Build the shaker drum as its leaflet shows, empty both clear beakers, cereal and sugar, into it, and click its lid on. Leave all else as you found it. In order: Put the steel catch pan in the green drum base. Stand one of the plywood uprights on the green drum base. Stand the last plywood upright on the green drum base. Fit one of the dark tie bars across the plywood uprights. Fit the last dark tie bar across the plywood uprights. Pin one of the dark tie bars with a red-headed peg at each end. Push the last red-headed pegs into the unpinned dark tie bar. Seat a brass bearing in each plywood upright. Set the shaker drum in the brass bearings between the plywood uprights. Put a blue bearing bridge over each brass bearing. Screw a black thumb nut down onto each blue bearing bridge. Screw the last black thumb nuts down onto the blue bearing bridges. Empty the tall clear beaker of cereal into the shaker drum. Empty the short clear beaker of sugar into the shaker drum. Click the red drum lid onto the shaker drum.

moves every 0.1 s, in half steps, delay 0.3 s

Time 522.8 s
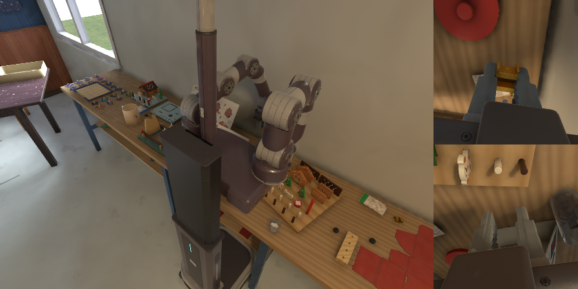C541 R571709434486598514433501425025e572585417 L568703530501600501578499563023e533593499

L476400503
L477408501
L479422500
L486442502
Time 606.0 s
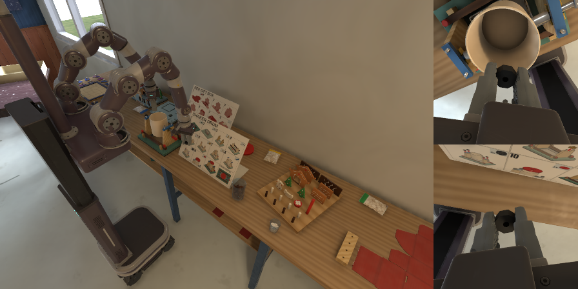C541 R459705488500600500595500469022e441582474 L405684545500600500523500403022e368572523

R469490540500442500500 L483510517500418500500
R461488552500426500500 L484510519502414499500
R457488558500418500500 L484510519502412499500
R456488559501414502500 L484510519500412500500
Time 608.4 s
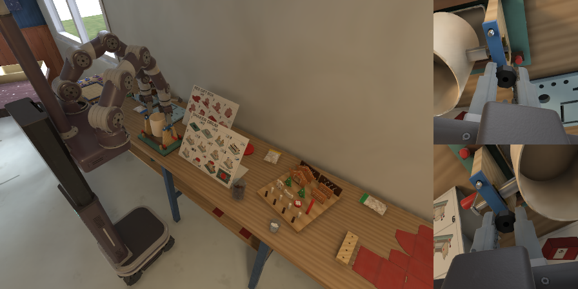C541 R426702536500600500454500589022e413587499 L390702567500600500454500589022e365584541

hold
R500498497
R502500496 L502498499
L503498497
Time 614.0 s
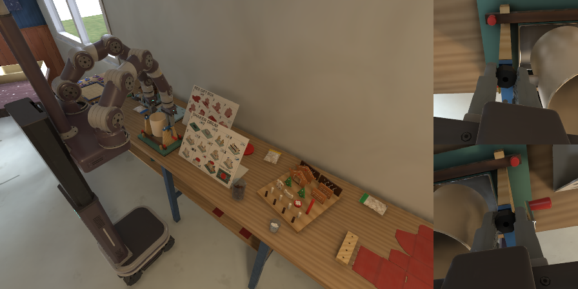C541 R428705536500600500560500420022e415591500 L393706568499600501539501408022e367589542

R500498497500576500500 L502502499498584501500
R499498498500550500500 L502502499500554500500
R499498498500538500500 L500502497500544500500
R500498497500534500500 L499502498500540500500
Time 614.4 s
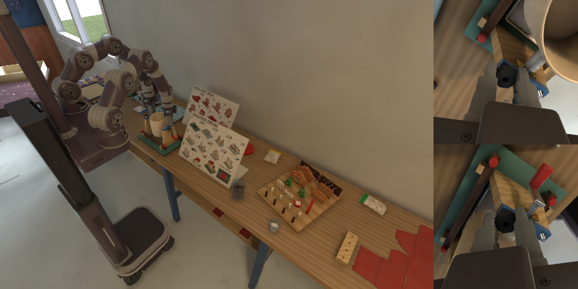C541 R429705536500600500493500400022e415591499 L393706568499600501464500407022e367589542

R500498497500536500500 L499502498497538500500
R499498498500542500500 L499502498497544500500
R499498498500564500500 L500500497500572500500
R500498497498590501500 L500500497500602500500
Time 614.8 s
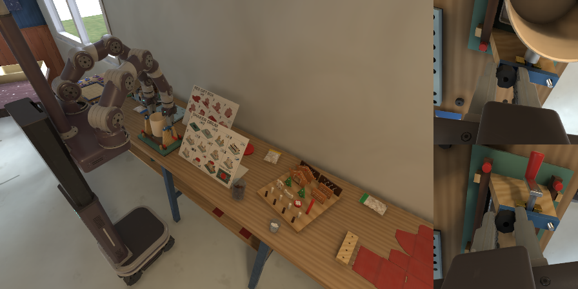C541 R429705536500600501465501406022e415591499 L393706568499600500437500422022e367589542

R500498497498604501500 L500500497498614501500
R500498497499606498500 L500500497498616501500
R499498498499606498500 L500500497497616500500
R499498498498600501500 L500500497497608500500
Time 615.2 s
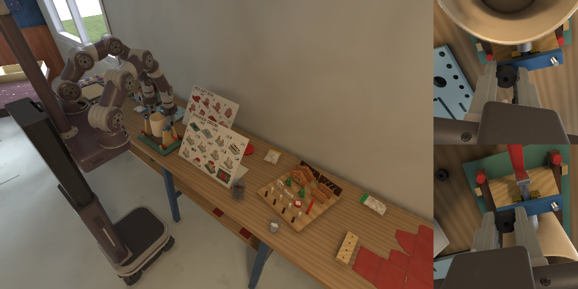C541 R429705537500600500423500436022e415591499 L393706568499600501405500469022e367589542

R500498497498562501500 L500500497500566500500
L500500497500524500500
hold
hold
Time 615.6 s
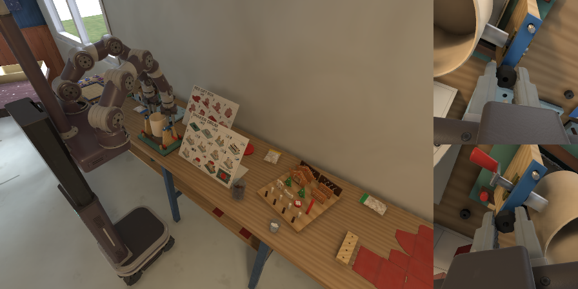C541 R429705537500600500400500505022e415591499 L393706568499600501412499547022e367589542

hold
R499498498498452501511 L499500498500450500511
R497498497500404500500 L499500498500400500500
R497498497500386500500 L499500498500382500500
R499498498500384500500 L497498497500384500500
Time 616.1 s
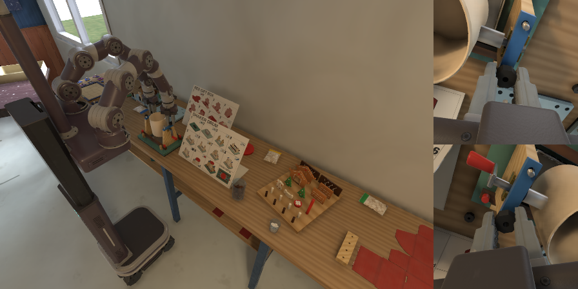C541 R429705537500600500400500504022e415592499 L393706568499600501412499547022e367589542

R500498497500384500500 L497498497503384500500
R499498496501384502500 L499498496503384500500
R499500496501382502500 L500498497500382500500
R500500497500382500500 L500498497500382500500
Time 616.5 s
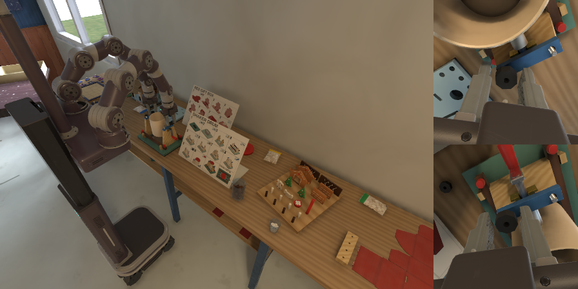C541 R429705537500600500432500427033e415591499 L393706568499600500407499463033e367589542

R499498498500382500500 L499498498501382502500
R499498498500382500500 L499498498501382502500
R500498497500382500500 L499498498502382499500
R500498497500384500500 L499498496502384499500
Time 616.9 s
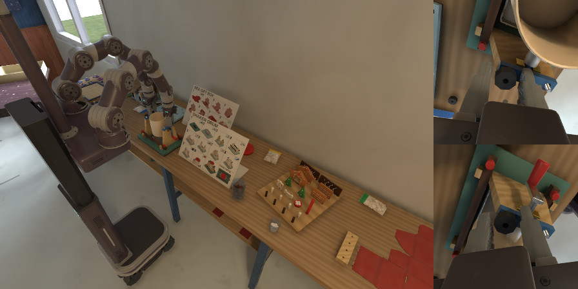C541 R429705536500600500513500401033e415592499 L393706568499600500470500405033e367589542

R500498497500384500500 L499498496501382502500
R500498497500382500500 L500498497501382502500
R500498497500382500500 L500498497502382499500
R499498498500384500500 L499498498502384499500
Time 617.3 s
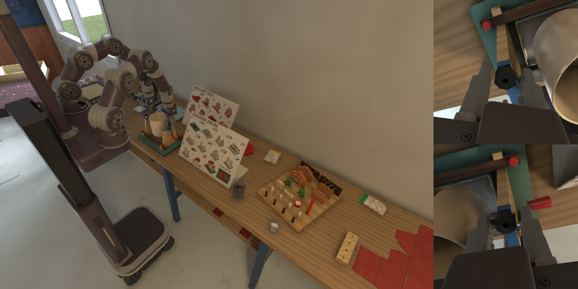C541 R429705536500600500585500448033e415592499 L393706568500600500555501416033e367589542

R499498498500384500500 L499500498500386500500
R499498498500384500500 L500500497500384500500
R500498497501384502500 L500498497501384502500
R500498497501384502500 L499498498503382500500
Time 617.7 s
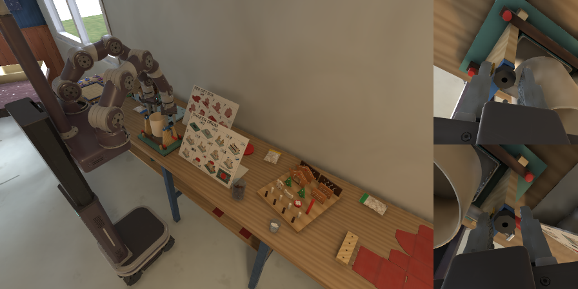C541 R429705537500600500597500523033e415592499 L393706568499600501598501479033e367589542

R500498497500384500500 L499498498503382500500
R499498498502384499500e498502501 L500498497502386499500e505498506
R499500498502384499500 L500498497502384499500
R499500498500382500500 L499498498502382499500
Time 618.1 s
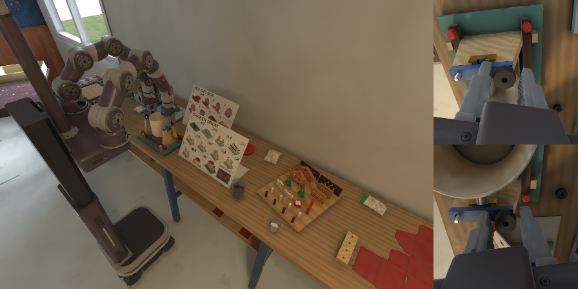C541 R429705536500600500534500594033e415592499 L393706568499600501570500571033e367590542

R499500498500384500500 L499500498500384500500
R499496498501392502500 L499498498501392502500
R499498498500434500500 L499498498501434502500
R500498497500476500500 L500498497502476499500
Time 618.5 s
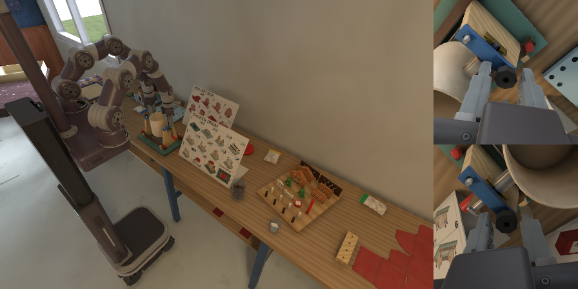C541 R429706537500600500448500586033e415592499 L393706568500600500489500599033e368589542

hold
hold
R499498498502550499483 L499498498500550500483
R499500498500598500500 L499498498498600501500
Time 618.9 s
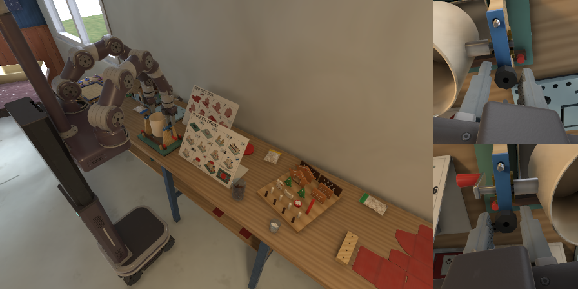C541 R429705537500600500418500558033e415592499 L393706568499600500450500587033e368589542

R499500496500614500500 L499498496498616501500
R499500496500618500500 L499498496500618500500
R497500497500618500493 L499498498499618498493
R499500498500618500504 L499498498497616500504
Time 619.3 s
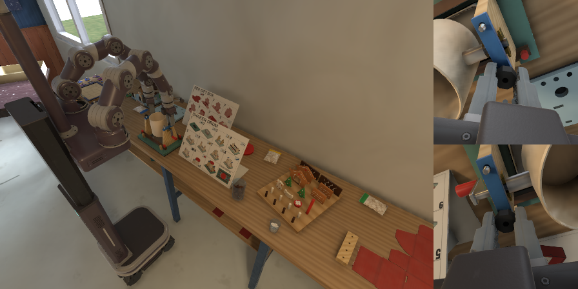C541 R429705537500600500453500588022e415592499 L393706568499600500496500600022e368589542

R499500498500616500500 L499498498498616501500
R499500498500616500500 L500498497500616500500
R499500498500616500500 L500498497498616501500
R499500498500618500500 L499498498498618501500
